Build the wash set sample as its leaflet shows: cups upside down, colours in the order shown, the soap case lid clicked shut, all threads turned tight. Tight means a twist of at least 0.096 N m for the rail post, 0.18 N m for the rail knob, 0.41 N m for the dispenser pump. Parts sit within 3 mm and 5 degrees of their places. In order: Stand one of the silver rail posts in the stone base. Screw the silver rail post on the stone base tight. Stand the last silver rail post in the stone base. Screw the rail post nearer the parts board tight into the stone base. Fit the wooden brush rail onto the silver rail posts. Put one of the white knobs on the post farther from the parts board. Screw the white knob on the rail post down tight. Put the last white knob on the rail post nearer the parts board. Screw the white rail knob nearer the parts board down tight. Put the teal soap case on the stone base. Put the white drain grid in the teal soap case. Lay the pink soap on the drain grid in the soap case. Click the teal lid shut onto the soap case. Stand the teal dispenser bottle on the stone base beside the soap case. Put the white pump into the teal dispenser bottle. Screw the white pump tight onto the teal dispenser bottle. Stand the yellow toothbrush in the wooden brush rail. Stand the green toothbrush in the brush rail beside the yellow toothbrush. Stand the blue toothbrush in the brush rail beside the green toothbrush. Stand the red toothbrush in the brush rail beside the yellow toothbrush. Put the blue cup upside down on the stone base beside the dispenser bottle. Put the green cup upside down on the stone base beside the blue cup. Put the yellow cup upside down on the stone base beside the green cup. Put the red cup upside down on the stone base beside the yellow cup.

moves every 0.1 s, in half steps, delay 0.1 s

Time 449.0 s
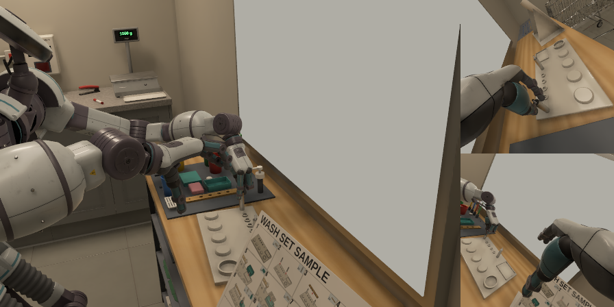C521 R476606473534588532564453560119t521486652i530630654m506630655e353581369 L496675593502600498455503589000t506452653i538429655m509445587e391642673

Lt513509500i488492500
Lt514507500i487495500
Lt510500500i492501500
Lt505491498i498510498
Lt503483496i502517496
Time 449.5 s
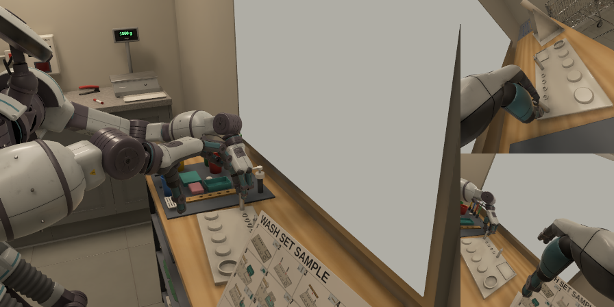C521 R476606473534588532564453560119t521486652i530630654m506630655e353581369 L496675593502600498455503589006t522460653i524422655m509445587e391642673

Lt498483495i503518495
Lt498484496
Lt498484496
Lt499483495i504517494
Lt499482495
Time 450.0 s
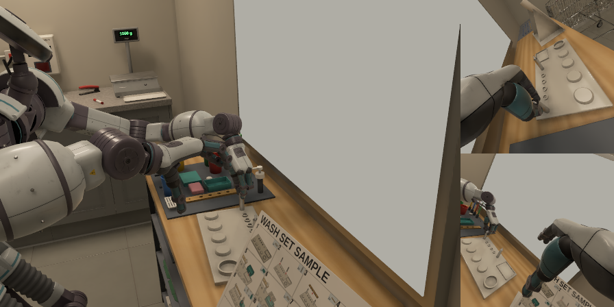C521 R475606473534588532564453560119t521486652i530630654m506630655e353581369 L496675593502600498455503589002t519457653i524425655m509445587e391642673

Lt499481495i504518494
Lt500480496i503518495
Li503518495
Lt503480497i501518495
Lt496496500i503504500
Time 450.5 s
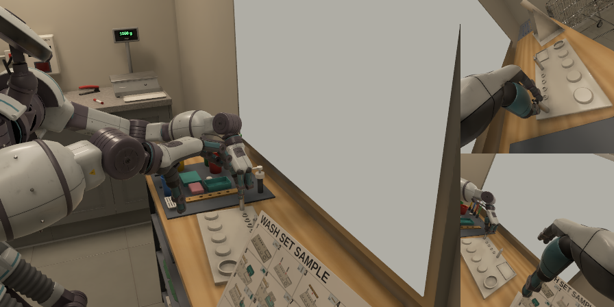C521 R475606473534588532564453560119t521486652i530630654m506630655e353581369 L495674594502600498455503589000t512453653i533428655m509445587e391642674

Lt496499499i504501499
Lt495501499i505499499
Lt498503499i502497499
Lt503506500i496494500
Lt511508500i490492500
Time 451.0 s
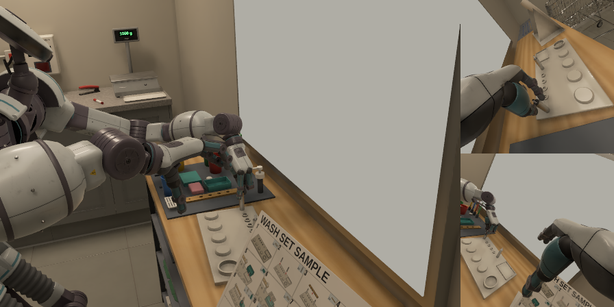C521 R476606473534588532564453560119t521486652i530630654m506630655e353581369 L496675594502600498455503589000t506453653i538428654m509445587e391642673

Lt515508500i487493500
Lt512503500i490497500
Lt507495499i496506499
Lt503486497i500514497
Lt502482496i502518496
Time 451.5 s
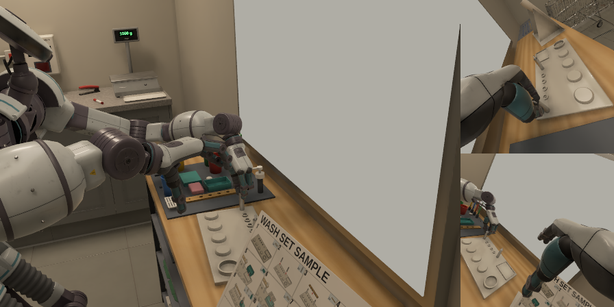C521 R476606473534588532564453560119t521486652i530630654m506630655e353581369 L496675593502600498455503589004t522458653i524423654m509445587e391642673

Lt498484496i503517496
Li503517495
Lt498483495i504517494
Lt498482495i504517494
Lt499481495i504517494
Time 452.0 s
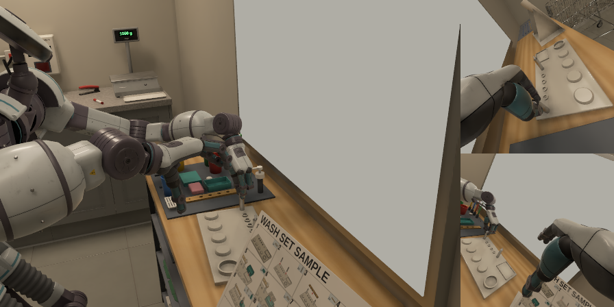C521 R476606473534588532564453560119t521486652i530630654m506630655e353581369 L496675593502600498455503589002t519457653i526425655m509445587e391642673

Lt500480495i503517494
Lt501480496i503518495
Lt501480496
Li499518494
Lt502487498i498512496
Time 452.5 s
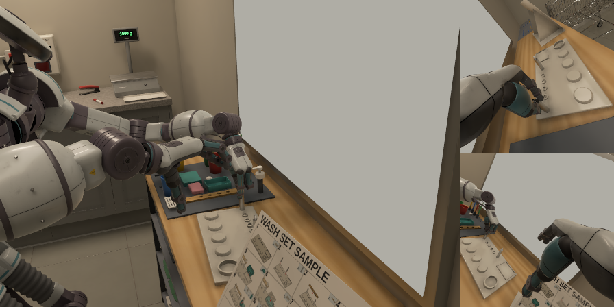C521 R475606473534588532564453560119t521486652i530630654m506630655e353581369 L495674594502600498455503589000t515454654i534429655m509445587e391642674

Lt496494498i501504498
Lt491499499i504499500
Lt492500499i503497500
Lt499504499i499494500
Lt508507499i493492500
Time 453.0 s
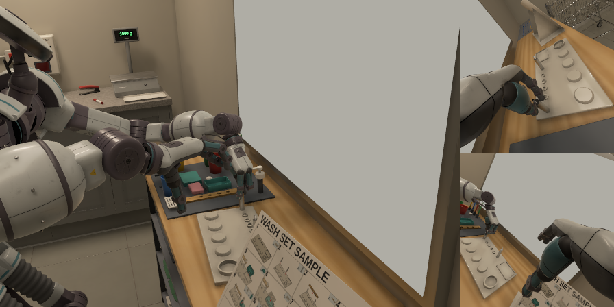C521 R476607473534588532565453560119t521486652i530630654m506630655e353581369 L496675593502600498455503589000t506453654i538428655m509445587e391642673

Lt513508499i488493500
Lt499500500i500501500
Lt500500501i499500500m500500502
Lt506503500i495499500m499501505
Lm499501505
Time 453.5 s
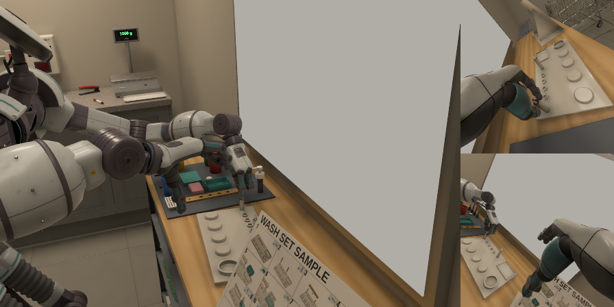C521 R476606473534588532564453560119t521486652i530630654m506630655e353581369 L496675593502600498455503589004t513458654i531423655m509445588e391642673

Lt506504499
Li498500500
Lt501502500i499499500
Lt501502500i499498500
hold
L501500498t500501500
L504498497
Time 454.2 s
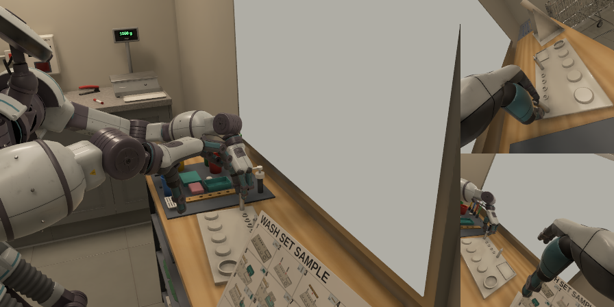C521 R476606473534588532564453560119t521486652i530630654m506630655e353581369 L496675593502600498455503589011t522464653i523419655m508446593e391642673

hold
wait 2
Lt500498500i500502500
Lt500495500i500505500
hold
Lt500496500i501505500
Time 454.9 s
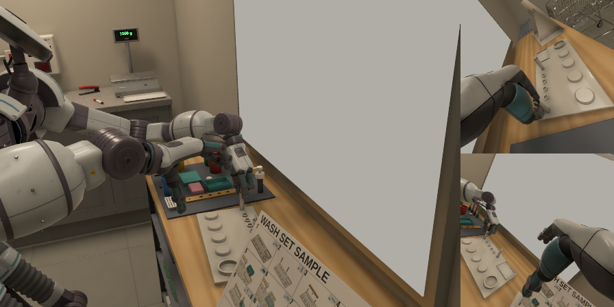C521 R476606473534588532564453560119t521486652i530630654m506630655e353581369 L496674593502600498455503589009t522463653i523421655m508446593e392642673

Lt500501500i501505500
Lt500499500i500502500
Lt501486496i502514495m500500498
Lt503472490i504525489m500501496
Lt504466486i506532485
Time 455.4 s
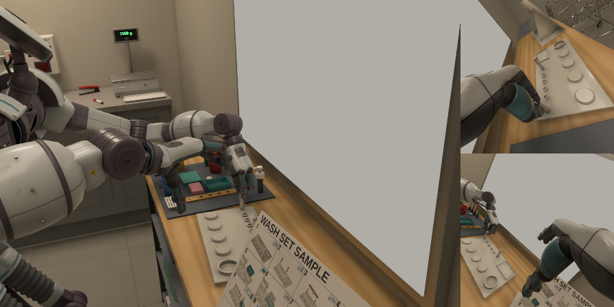C521 R476606473534588532564453560119t521486652i530630654m506630655e353581369 L496675593502600498455503589003t522459653i524426655m508446592e392642673

Li506531486m501500496
Lm501500496
Lm500500496
Lm500500496
L500500500500502500500
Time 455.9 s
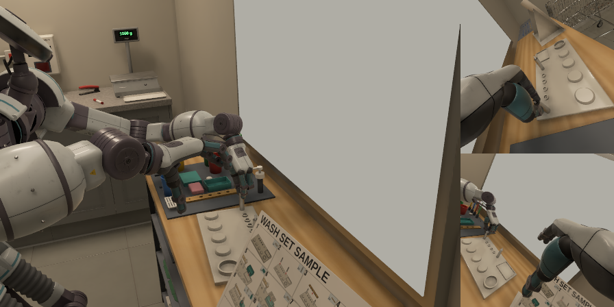C521 R476606473534588532564453560119t521486652i530630654m506630655e353581369 L496675593502600498455503589001t522458653i524427654m509446585e392642673

L500500500500508500500m500500496
L500500500500514500500
L501500498500516500500m500499497
L499500497500516500500
L498500499500516500500
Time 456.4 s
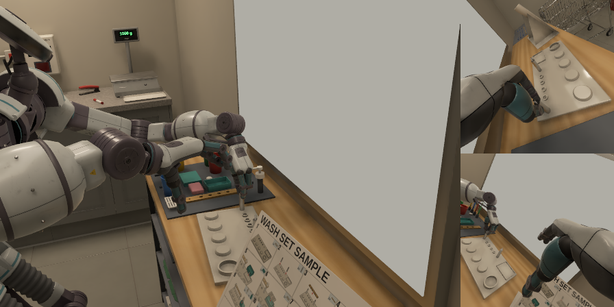C521 R476606473534588532564453560119t521486652i530630654m506630655e353581369 L496675593502600497464503593001t523458653i524427654m509445580e393641672

L498500499500516500500m500499499
L501500498500516500500
L499498497500516500500
L498500499500512500500
L498500499501508503500
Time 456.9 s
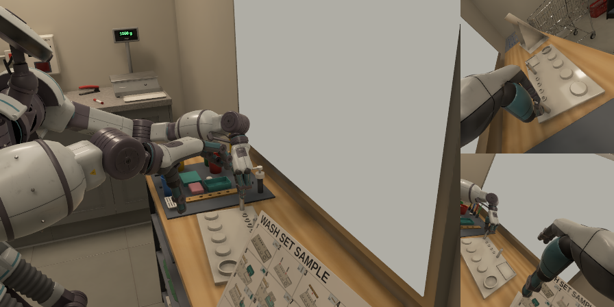C521 R476606473534588532564453560119t521486652i530630654m506630655e353581369 L496675593502600497477503597002t523458653i524427654m509444579e396641670

L498500499501506503500
L500500500498498499500
L498500499499496497500
hold
L500500500
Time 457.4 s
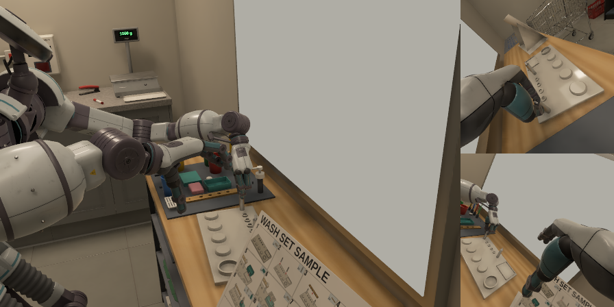C521 R476606473534588532564453560119t521486652i530630654m506630655e353581369 L496675593502600497478504598002t523458653i524427655m509444579e396641670

hold
L500500500500502500500
L500500500500508500500
L500498500500514500500t501468487i506532485
L501498498500516500500
L500500500500496500500
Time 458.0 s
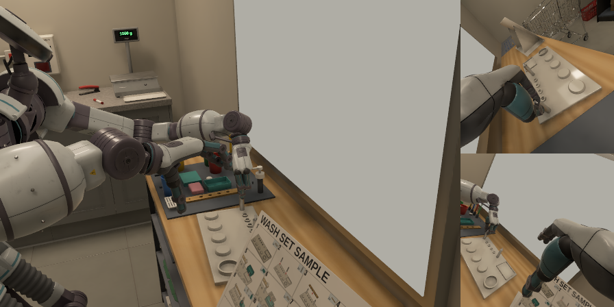C521 R476606473534588532564453560119t521486652i530630654m506630655e353581369 L497675593502600496485504599002t524458653i524427655m509444579e397640669

hold
hold
hold
hold
L500500500500502500500
L500500500500506500500
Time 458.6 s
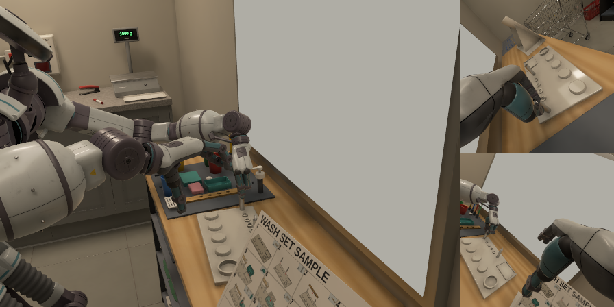C521 R476606473534588532564453560119t521486652i530630654m506630655e353581369 L497675593502600497482504598002t524458653i525426655m509444579e397641669

L500500500500510500500
L500500500500512500500
L500500500500512500500
L500500500500498500500t499469487i506533485
hold
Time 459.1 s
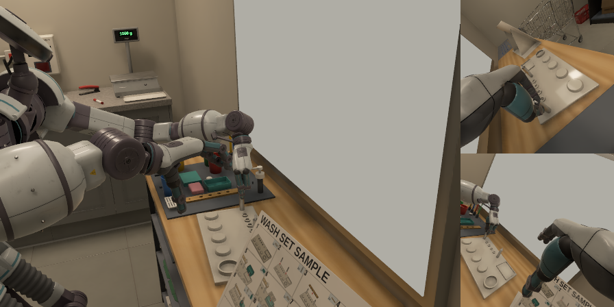C521 R476606473534588532564453560119t521486652i530630654m506630655e353581369 L497675593502600496489504599002t524458653i524427655m509444579e399640668

hold
hold
hold
L500500500500504500500
L500500500500510500500
L501500498500512500500
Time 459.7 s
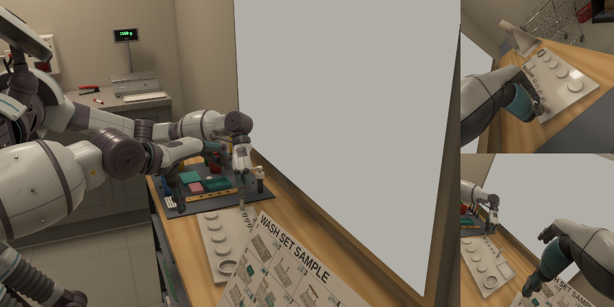C521 R476606473534588532564453560119t521486652i530630654m506630655e353581369 L497675593502600496488504599002t524458653i524426655m509444579e398640668

L501500498500512500500
hold
hold
Lt498476491i505525489
Lt499492497i501509497
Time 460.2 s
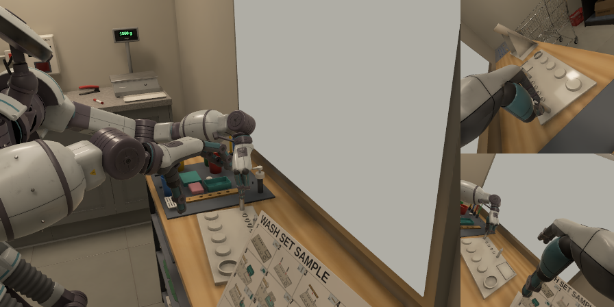C521 R476606473534588532564453560119t521486652i530630654m506630655e353581369 L497675593502600496494504600002t524458653i524426655m509444579e400640667

Lt500501500i499500500
Li499500500
Li500499500
Lt500500499
Lt500502500i500497500
L500500500t499506500i499493500m500501503
Lt498508500i499492499m500502505
